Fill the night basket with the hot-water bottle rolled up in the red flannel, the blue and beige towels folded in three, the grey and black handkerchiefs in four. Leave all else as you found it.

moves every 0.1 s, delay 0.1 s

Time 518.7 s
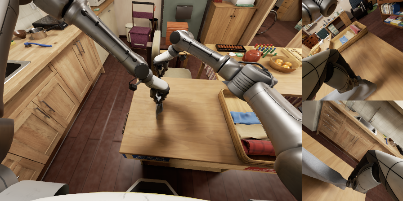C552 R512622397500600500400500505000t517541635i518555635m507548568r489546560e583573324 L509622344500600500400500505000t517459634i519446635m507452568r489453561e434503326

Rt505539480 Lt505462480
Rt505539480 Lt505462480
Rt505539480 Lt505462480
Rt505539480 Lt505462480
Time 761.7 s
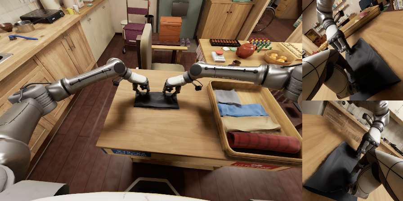C552 R526640372486599501402486512012t515531634i517571635m507547580r489544571e614561312 L487641376513599500401513499014t515470633i516428636m507453578r489457571e394588316

L499501499500500499500
R501501499t500497501 L498501499m500500502
R502501499 L497501500
R502501499500500501500 Lt499505501
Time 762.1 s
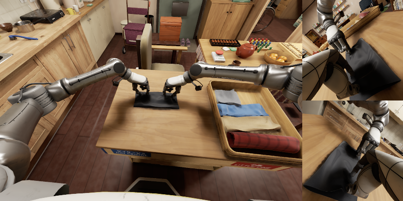C552 R526641372486599501402486512011t516532634i517571635m507547580r489544571e614561312 L486641376514599500401514499014t515471633i516429636m507453580r489457571e394588315

R503501499 L498501500500500499500
R503501499t499495501 L498501500t499505502
R503501499500500501500 L497501500500500499500t499505502
R503501500t499494501 L497501500500500499500t499505502
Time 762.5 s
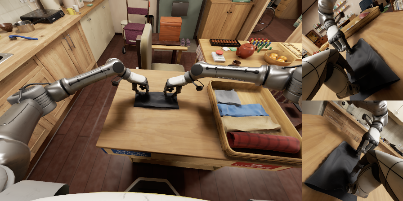C552 R527640372485599501402485512011t516532634i517571635m507547580r489544571e615562312 L486641376515599500401515499013t515470634i516429636m507453580r489457571e393588315

R503501499501501501500 L497501500500500499500
R503501499t499494501 L498501500500500499500
R503501499500500501500t499494501 L498501499
Rt499494501 L498502499500500499500
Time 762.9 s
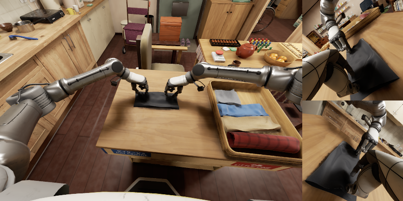C552 R528640372484599502402483512011t515532634i517571635m507547580r489544571e616563311 L485640376516599501401516499013t515470635i516429636m507453580r489457571e393588315

R502501499 L498502499t499505500
Rt499493501 L498502499499499499500
hold
R501501499
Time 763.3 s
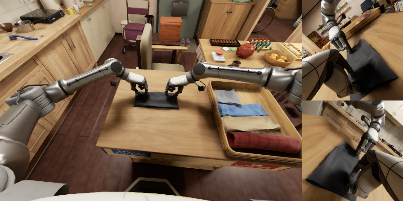C552 R529640372483599502402483512012t515531634i517571635m507547580r489544571e617563310 L485640376518598500402518498013t515469634i516429636m507453580r489457571e393589314

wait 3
L499501499
L498501499
R501501499 L497501499
L497501499
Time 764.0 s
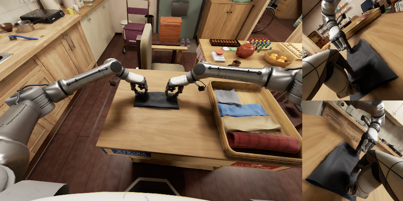C552 R529640372483599502402483512012t515530634i517571635m507547580r489544571e617563310 L484640376518598500402518498013t515470634i516429636m507453580r489457571e392589314

R502502499500500501500 L497501499
L496501499
R502501499 L496501499
R502502499t499493501 L496501500500501500500t499505501
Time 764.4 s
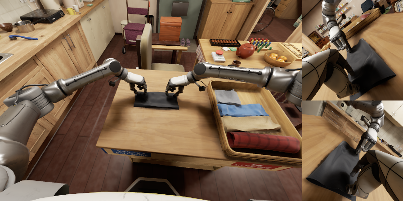C552 R529640372483598502402483512012t515531634i517571635m507547580r489544571e617563310 L483640376518598500402518498013t515470634i516429636m507453580r489457571e391589314

L496500500
hold
L498501499
R502502498 L498501499
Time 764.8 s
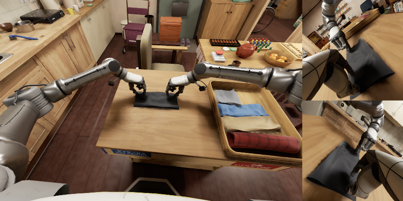C552 R529640373483598502402483512012t515530634i517571635m507547580r489544571e617563310 L482640376518598500402518499014t515471634i516429636m507453580r489457571e391588313

hold
Lt499503501
R500502499
Rt499494502
R500501498
R500499498 L500498499
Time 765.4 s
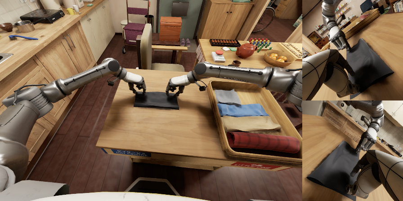C552 R530640373483598502402483512013t515530635i517571635m507547580r489544571e617563310 L482640376518598500402518499013t515470635i516429636m507453580r489457571e391588313

R500497498500500500500 L500495499500499501500
R500494498 L500492499t500502500
R500491498500500499500t500498500 L500490499501500501500t500498499
R500491498t501503499 L500491499t501497499
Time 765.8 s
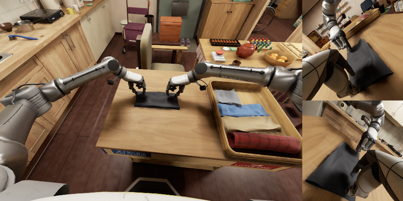C552 R530638372483599502402483512018t514525636i517571635m507547580r489544571e618561309 L481638376516599501401516499016t515473635i516429636m507453580r489457571e390587313

R499493498t501505498 L500493499
Lt500498500
Lt500499500
Rt500501500
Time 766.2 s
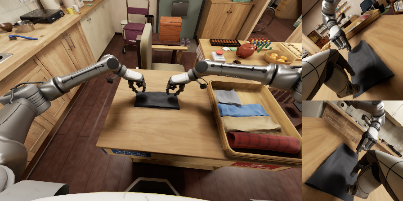C552 R530636372484599502402484512013t515530634i517571635m507547580r489544571e618560309 L481636376516599501401516499013t515470634i516429636m507453580r489457571e390586314

hold
Rt500497500i500503500 Lt500501500
R498496496500500499500t499493500i500506500 L502496499500500501500t499504500i500496500
R496493494501500498500t499492500i500508500 L504493500500500502500t499507500i500493500
R495490492501499497500e497486504 L506490501500501503500t499507500i500493500
R493488489501499497500 L508489502500501503500
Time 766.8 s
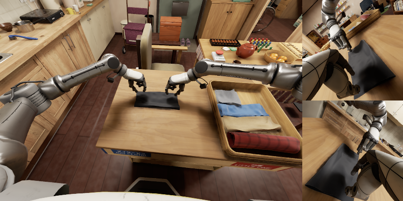C552 R529635370486599503402485512023t514523634i517578635m507547580r489544571e618556310 L482634377514599500401514499021t514475635i516423636m507453581r489457571e391584315

R490487486501499496500 L510488503500502503500
R488488484501498496500 L512488503500502504500
R486490482501498496500 L514490503500502504500
R484493482501498497500 L516493502500502503500
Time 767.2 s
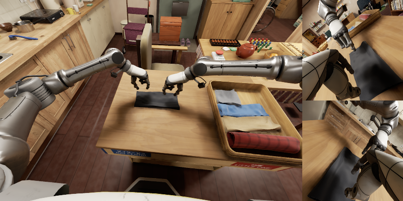C552 R524630365491600504401491510025t514522634i517580635m507547580r489544571e617549311 L487630378509600500400509502025t514478634i516421636m507453580r489457571e397581320

R484495482501498497500 L515495502500502503500
R485496483501498497500 L514496502500501503500
R487497486e493493505 L513497501500501502500
R489498488500499499500 L511498500
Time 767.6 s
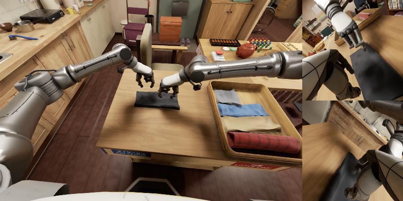C552 R518628358496600505400496507025t514522634i517580635m507547580r489544571e614545313 L493628380504600499400504504025t514478634i516421636m507453580r489457571e403579324

R492499491500499499500 L508498499501501501500
R494500493 L505499499
R496499495 L503499499
hold
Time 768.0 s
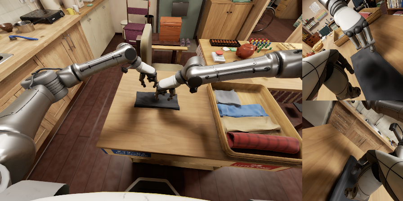C552 R515629354497600505400497506025t514522634i517580635m507547580r489544571e613545314 L496629380503600500400503505025t514478634i516421636m507453580r489457571e406579325

L500499499
R500500499
hold
hold
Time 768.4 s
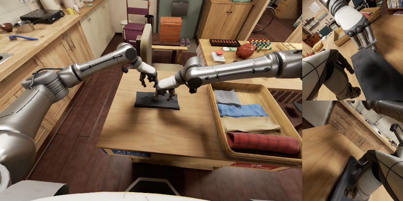C552 R515629354497600505400496506025t514522634i517580635m507547580r489544571e613545314 L496629380503600500400503505025t514478634i516421636m507453580r489457571e406579325

R498499499 L503500499
R495500499500500499500 L506501499
R493501499 L508502500500500501500
R492502499501499499500 L509503500
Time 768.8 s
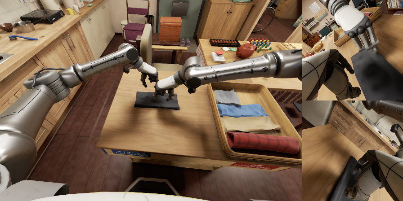C552 R513629354498600505400497506025t514522634i517580635m507547580r489544571e611545315 L499629380503600500400503505025t514478634i516421636m507453580r489457571e408580326

R491504499 L512506500
R490505499500500499500 L514508500
R491507499 L513510500
R492508499 L511511499
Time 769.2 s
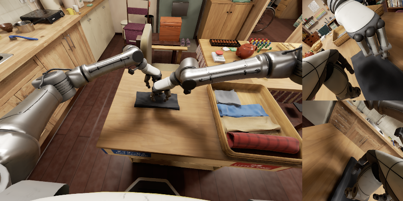C552 R509632355499600505400499505025t514522634i517580635m507547580r489544571e608547317 L504633381502600499400502505025t514478634i516421636m507453580r489457571e413582327

R493509499 L509512499501500501500
R495509499 L507512499
R496509498 L505511498
R497508498e495504503 L503509498
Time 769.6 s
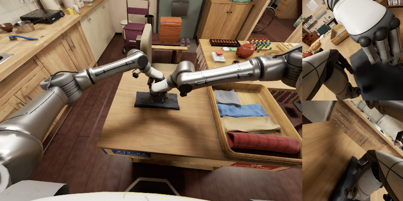C552 R507636354499600505400499505025t514522634i517580635m507547580r489544571e606551318 L507639381501600500400501505025t514478634i516421636m507453580r489457571e416584327

R499505499 L502506499e504502501
R500503499 L501504499
hold
hold
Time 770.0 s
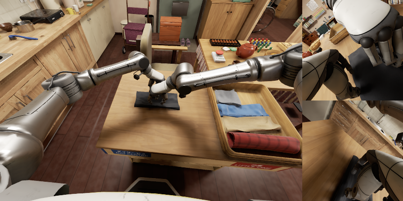C552 R507637355499600505400499505025t514522634i517580635m507547580r489544571e605550319 L508641381501600500400501505025t514478634i516421636m507453581r489457571e417584327

hold
R499501499 L499500499
R499502499 L499501499500501499500
R499503499 L499502499
R499504499 L499502499
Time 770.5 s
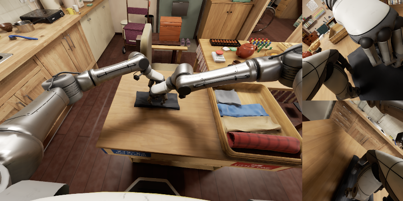C552 R507638355499600505400498505025t514522634i517580635m507547580r489544571e605551319 L508641381502600500400502506025t514478634i516421636m507453581r489457571e417585327

R499505498
R500505498 L500501499
R500504499
R500503499
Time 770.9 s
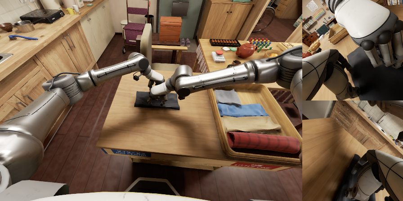C552 R507640355499600505400499505025t514522634i517580635m507547580r489544571e604553319 L508641381502600500400502506025t514478634i516421636m507453581r489457571e417585327

R499503499
Lt500500499
R500501499
hold
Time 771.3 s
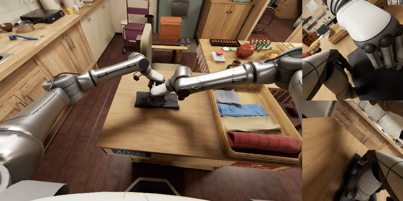C552 R506641355499600505400499505026t514522634i517580635m507547580r489544571e604554319 L508642381502600500400502506025t514478634i516421636m507453581r489457571e417585327

Ri499499500
Li500499499
Lt500500501
Rt500502500i500499500 Li500503500
Rt501505500i501495500 L499501499t501496501
L499502499t501495500i500504500
Ri500495500 Lt501495500i500505500
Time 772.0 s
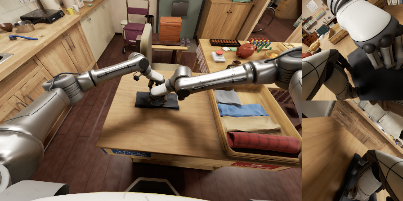C552 R506641355499600505400499505022t514524634i516577635m507547580r489544571e604553320 L508641381502600500400502506023t514477634i516423635m507453580r489457571e417585327

R500502499t501504500i500496500 Lt501494500i500505500
Ri500496500 Li500505500
Rt501504500i500496500 Lt501494500i500505500
Rt501505500i500496500 Lt501493499i500505500
